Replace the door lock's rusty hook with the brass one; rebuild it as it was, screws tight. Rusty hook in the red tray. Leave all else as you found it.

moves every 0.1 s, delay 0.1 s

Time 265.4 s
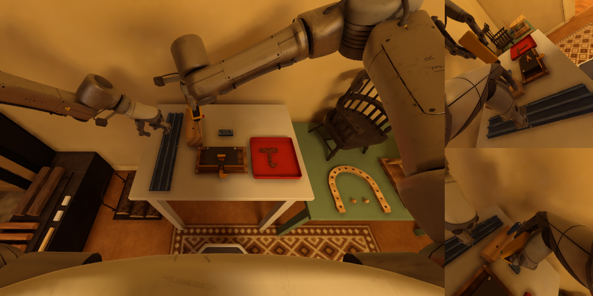C555 R467602376504600498474503597036t514523634i525575635m507576635r489575631e556530336 L433630357501600500402501482027t515480622i516419624m507453580r489456571e369525303 E500555

R488504519501504501500e480502500
R495509508
R500508501
Rt509540485i496476492r501495499
hold
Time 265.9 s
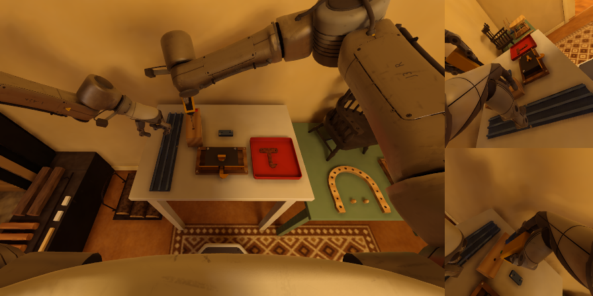C555 R462605383503600498479503598036t514523634i525575635m507576635r489575631e551532336 L434630357501600500402501482027t515480622i516419624m507453580r489456571e369526303 E500555

hold
Rt509540485i499477493
hold
hold
R500501497502500500500
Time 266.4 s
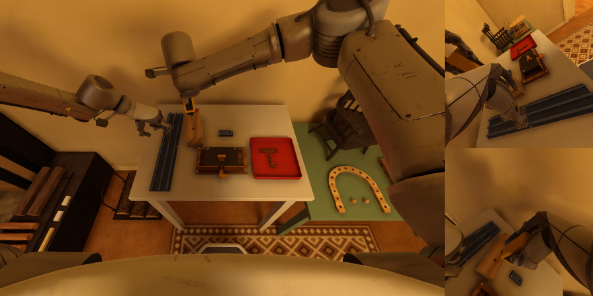C555 R462605383503600498479502598036t514523634i524575636m506576635r489576631e551533336 L434630357501600500402501482027t515480622i516419624m507453580r489456571e369526303 E500555

R499502496503500501500
R500504496502499501500
R501506497
R501508498501500500500
R501511498
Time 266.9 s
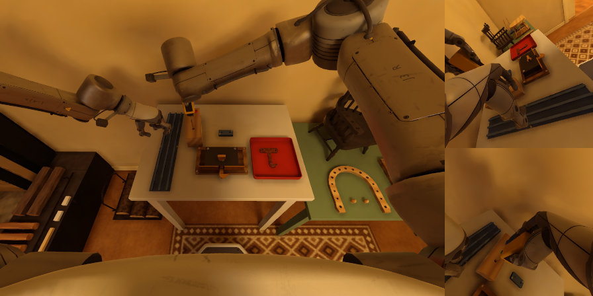C555 R461607382502600501478499598036t514523634i524575636m507576635r489576631e551535336 L434630357501600500402501482027t515480622i516419624m507453580r489456571e369526303 E500555

R501517498
R501523498
R502526499
R502524499e496510500
R501519499
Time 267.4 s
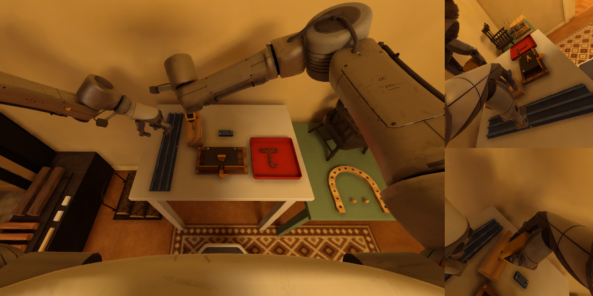C555 R461618382502600501478499598036t514523634i524575636m507576635r489576631e550543337 L434630357501600500402501482027t515480622i516419624m507453580r489456571e369526303 E500555

R501511499
R501504498
hold
hold
hold
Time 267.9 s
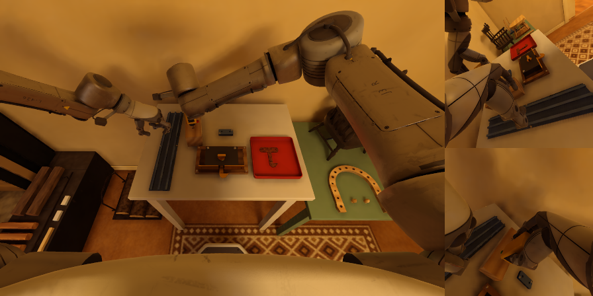C555 R461621382502600502478499598036t514523634i524575636m507576635r489576631e549543337 L434629357501600500402501482027t515480622i516419624m507453580r489456571e369525303 E500555

Rt504521495i499488497m500494498r500497499
R501498499t500501500i500499500m500499500r500499500
R501497499t500499500i500501500m500501500r500501500
R501495499
R501490499t500501500i500501500m500501500r500501500
R502485498t500500499i500501500m500501500r500502500
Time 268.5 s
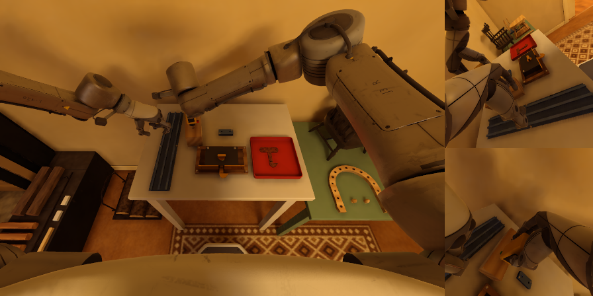C555 R461619382502600502478499598041t514520634i524577636m507577636r489577631e550542337 L434629357501600500402501482027t515480622i516419624m507453580r489456571e369525303 E500555

R502482498t499496500i500505500m500505500r500505500
R501479499t499494500i500507500m500508500r500508500
R501472499t499492500i500510500m500510500r500510500e500476498
R502465498t499492500i501510500m500510500r500511500e502471497
R511463494t499491500i501511500m500510500r500511500e512468496
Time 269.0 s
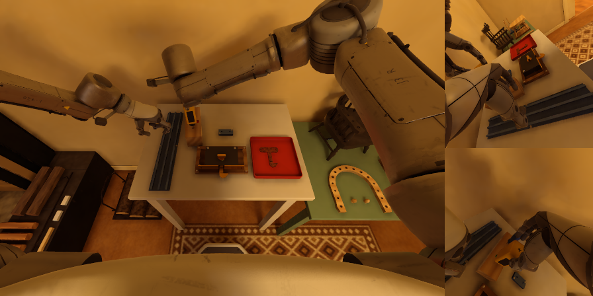C555 R461607382502600502478499598056t513514634i524586636m507587636r489587631e551536337 L434629357501600500402501482027t515480622i516419624m507453580r489456571e369525303 E500555

R521465489
R534473483
R543484479
R544490478
R539493480e536485491
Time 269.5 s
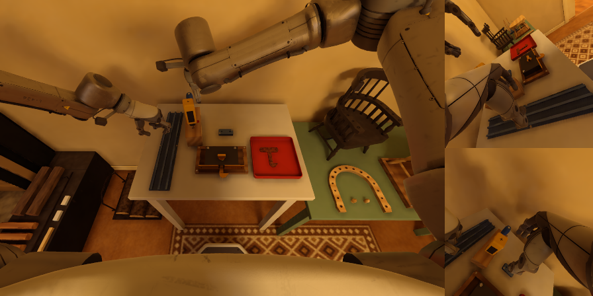C555 R477593375501600502478498598072t511506634i525595636m507595636r489596631e569523334 L434629357501600500402501482027t515480622i516419624m507453580r489456571e369525303 E500555

R528495485
R519496489
R510499494
hold
hold
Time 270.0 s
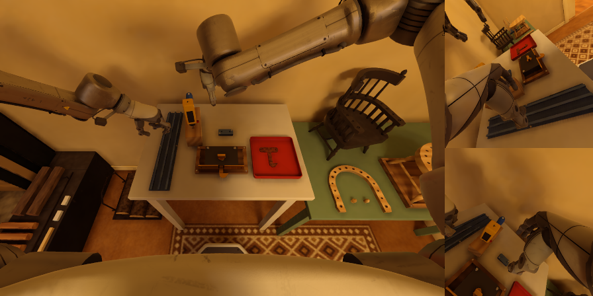C555 R486591370502600502478499598072t511506634i525595636m507595636r489596631e578520332 L433629357501600500402501482027t515480622i516419624m507453580r489456571e369525303 E500555

hold
hold
hold
hold
hold
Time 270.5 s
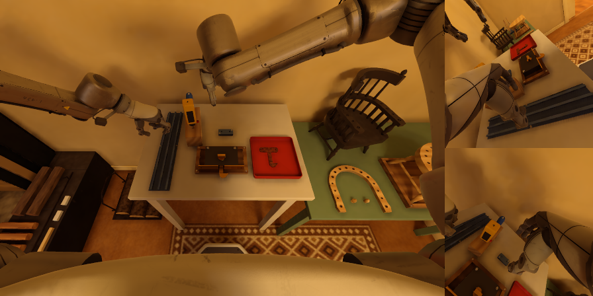C555 R486591370502600502478499598072t511506634i525595636m507595636r489596631e577520331 L433629357501600500402501482027t515480622i516419624m507453580r489456571e369525303 E500555

hold
hold
hold
hold
hold
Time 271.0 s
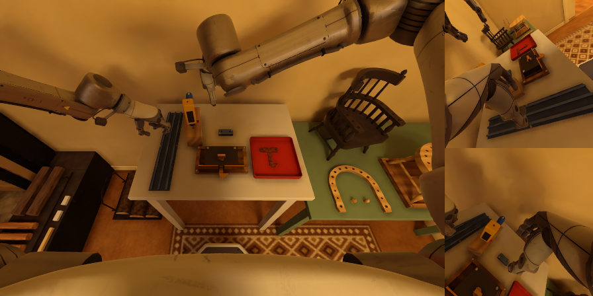C555 R486591370502600502478499598072t511506634i525595636m507595636r489596631e577520331 L433629357501600500402501482027t515480622i516419624m507453580r489456571e369525303 E500555

done
